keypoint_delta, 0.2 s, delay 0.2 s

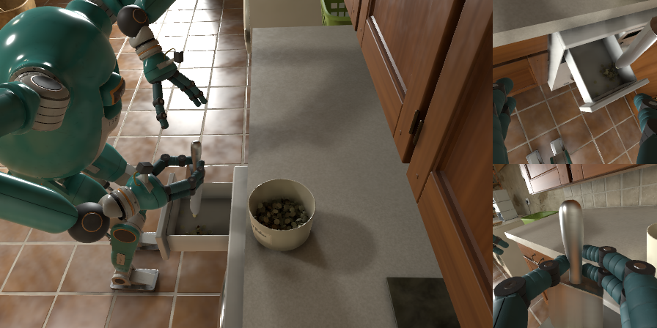R -137 578 585, 72 10 68, 67 15 -73, 10, tips 0 -13 145, 12 14 146, -12 14 146. L -186 590 790, 42 81 -42, -47 -20 -86, 126, tips 0 75 145, 12 -74 147, -12 -74 147. Camera 677, -3 70 71, 100 5 0

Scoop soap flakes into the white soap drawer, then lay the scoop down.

R525408521563558387528561393t500529483i500474487m500475487 L500500501500499499501499499
